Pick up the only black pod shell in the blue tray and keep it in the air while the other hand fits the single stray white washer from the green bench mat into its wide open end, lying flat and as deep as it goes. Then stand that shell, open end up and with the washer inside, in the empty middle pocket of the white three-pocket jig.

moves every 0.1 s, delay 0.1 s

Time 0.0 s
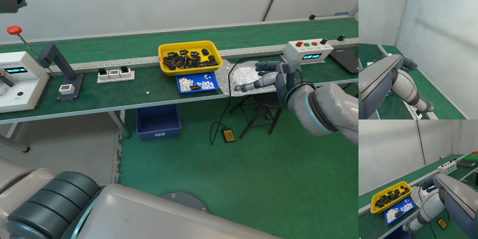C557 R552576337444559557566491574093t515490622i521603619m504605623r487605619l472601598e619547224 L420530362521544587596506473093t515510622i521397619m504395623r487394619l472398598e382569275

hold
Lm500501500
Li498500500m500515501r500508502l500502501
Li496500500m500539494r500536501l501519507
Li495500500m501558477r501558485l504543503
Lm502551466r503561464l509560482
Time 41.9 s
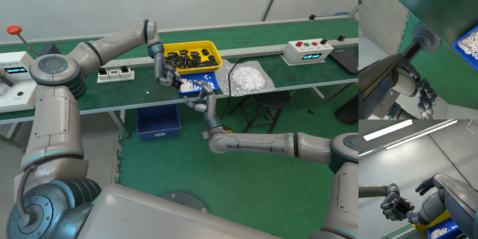C557 R510605350421493561549434556054t515513622i524582623m506582623r491532578l481532570e599581276 L499608363587534464549433556000t516459621i516436622m507467575r492470568l483469561e428562319

hold
hold
hold
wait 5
R495500501499501499500t500501500i500497500m500497500
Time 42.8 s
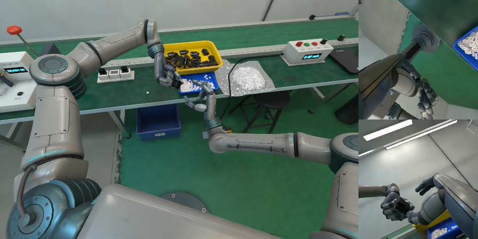C557 R510605350421493561549434556054t515513622i524582623m506582623r491532578l481532570e599581276 L499608363587534464549433556000t516459621i516436622m507467575r492470568l483469561e428562319

R490499503498502498500t500504500
R484498505497503497500t500501500i500499500m500499500
R481497507496504497500t500505500i500497500m500497499r500499498l501500499
R480497508496504497500t500502500i500499500m501499500r500499500l501500500
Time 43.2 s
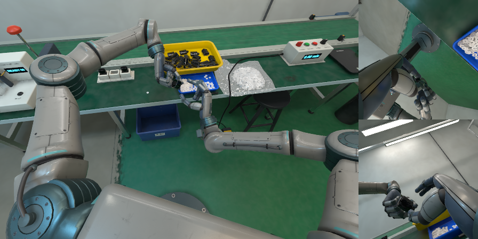C557 R504605352424499565549434557049t515515622i524579623m506579623r491532578l481532570e595580279 L499608363587534464549433556000t516459621i516436622m507467575r492470568l483469561e428562319

R483498508497503498500t500502500i500498500m500498500r500499499
R487499508499502499500i500501500m500501500r501500500
R491500508t500502500i500498500m500498500r500500499
R494500506t499500500i500501500m500501500r500501500
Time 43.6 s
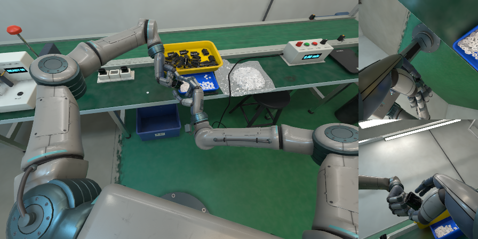C557 R498604356426502567550435557045t516518622i524578623m506578623r492531578l482532570e590581283 L499608363587534464549433556000t516459621i516436622m507467575r492470568l483469561e428562319

R496500503r499500500
R498500501i500501500m500501500
Rt500499500
Rr500500499
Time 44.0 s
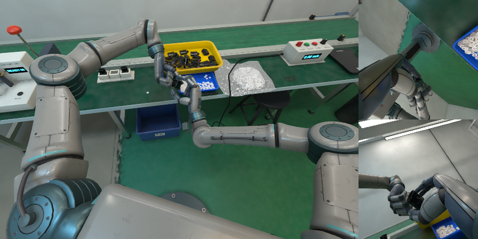C557 R497605357426502567550435557046t515517622i524578623m506578623r491531579l482532570e589581284 L499608363587534464549433556000t516459621i516436622m507467575r492470568l483469561e428562319

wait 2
Rt500502500i500498500m500498500
Rt500504500i500495500m500495500
Rt500504500
Rt500504500i500495500m500495500
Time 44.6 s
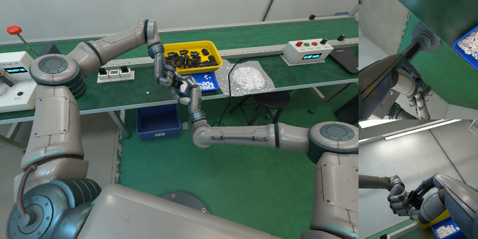C557 R497604357426502567550435557040t515520622i524574623m506575623r491532578l482532570e589581284 L499608363587534464549433556000t516459621i516436622m507467575r492470568l483469561e428562319

Rt500503500i500496500m500495500
Rt500503500i500496500m500495500
Rt500504500i500496500m500494500
Rt500501500i500499500m500494500
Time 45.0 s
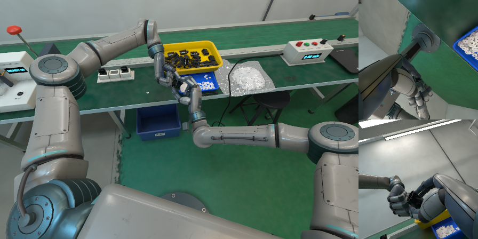C557 R497604357426502567550434557033t515523622i524570623m507571623r491532578l482532570e589581284 L499608363587534464549433556000t516459621i516436622m507467575r492470568l483469561e428562319

Rt500499500i500501500m500493500 Lt500494498i500506499l501500501
Rt500505499i500497500m500497499
Rt501508498i500496499m499497498r501499496l501500497 Lt500493498i501509498m499500500r500500498l501500500
Rl501499496 Li502511498m500500498r500500496l501500499
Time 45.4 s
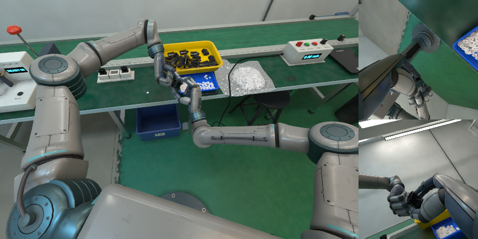C557 R497604357426502567550434557032t515523622i524570623m507570624r491531578l482532569e589581284 L499608363587534464549433556000t516458621i515436622m507467575r492470568l483469561e428562319

Rt501508498i500496499m499495498r500499496 Lt500492497m500500497l501500498
Rt501507499r500499496l501499496 Lm500500497r499500496l501500498
Rr500499496 Lt500491496i501509498m500500497l500500498
hold
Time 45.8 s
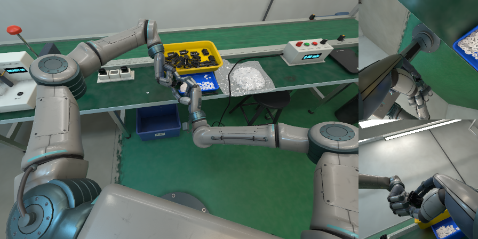C557 R497604357426502567550434557032t515523622i524570623m506570623r492530573l483531564e589581284 L499608363587534464549433556000t516458621i516436622m507467571r492471565l483469558e428562319

Ri499496500m500495499r500499496l501500498
hold
hold
Rr500500497
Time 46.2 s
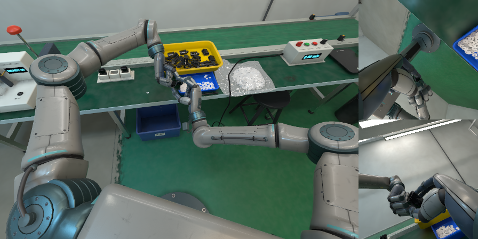C557 R497604357426502567550434557032t515523622i524569623m507570623r492529570l483531562e589581284 L499608363587534464549433556000t516458621i516436623m507467571r492471564l482469557e428562319

hold
hold
hold
hold
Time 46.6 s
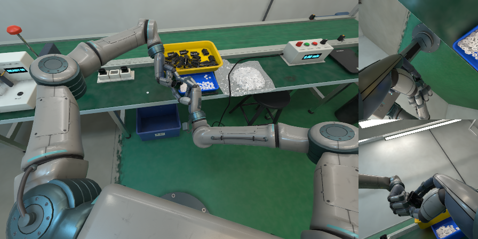C557 R497604357426502567550434557032t515523622i524569623m507570623r492529569l483531561e589581284 L499608363587534464549433556000t516458621i516436623m507467571r492471564l482469557e428562319

hold
hold
hold
hold
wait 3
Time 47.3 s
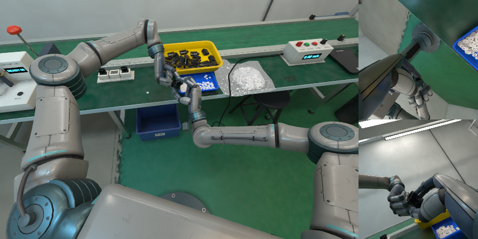C557 R497604357426502567550434557032t515523622i524569623m507570623r492529569l483531561e589581284 L499608363587534464549433556000t516458621i516436623m507467571r492471564l482469557e428562319

hold
hold
hold
hold
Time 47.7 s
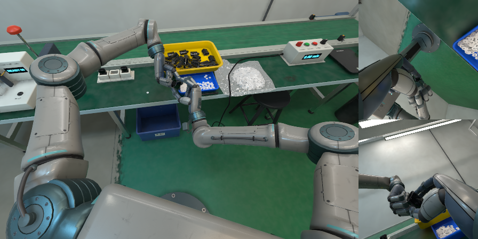C557 R497604357426502567550434557032t515523622i524569623m507570623r492529569l483531561e589581284 L499608363587534464549433556000t516458621i516436623m507467571r492471564l482469557e428562319

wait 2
Lt499492497i501510498r500501498
Rt502513497i499493499m499493498
Rt502521494i499489498m499489497l501500500
Rt503526491i499487497m499486495r500500497l501500498
Rr500500496 Lt500490496i502512497
Ri498486497m499486495r500500496l500500498 Li502513497
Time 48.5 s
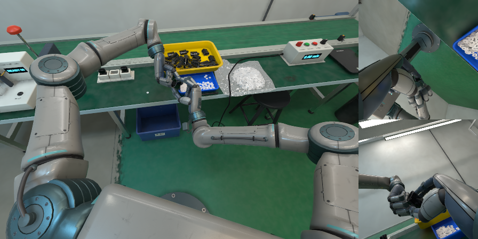C557 R497604357426502567550434557030t515524622i524569623m507569623r492529567l483531559e589581284 L499608363587534464549433556000t516458621i516436622m507467571r492471563l482469557e428562319

Rr500500496l500500498
hold
hold
hold
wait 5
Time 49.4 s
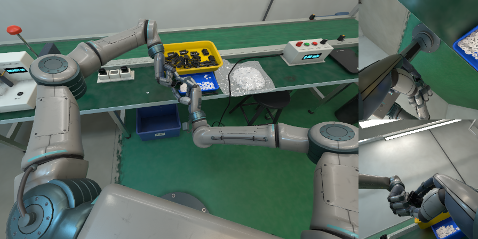C557 R497604357426502567550434557030t515525622i524569623m506569623r492529564l483531557e589581284 L499608363587534464549434556000t516458621i516436622m507467571r492471563l482469557e428562319

hold
hold
hold
hold
hold
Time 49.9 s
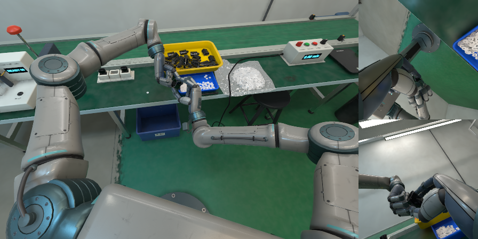C557 R497604357426502567550434557030t515525622i524569623m506569623r492529564l483531557e589581284 L499608363587534464549434556000t516458621i516436622m507467571r492471563l482469557e428562319

hold
hold
hold
hold
